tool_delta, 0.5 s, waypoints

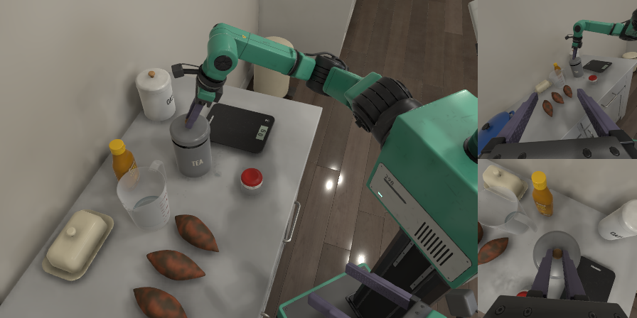R -133 728 706, -41 91 -1, -3 0 100, 19. L 140 549 196, -67 33 67, 75 29 60, 80. Camera 920, 0 79 62, 100 0 0

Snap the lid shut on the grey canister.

R493500516500500501481 L500500499
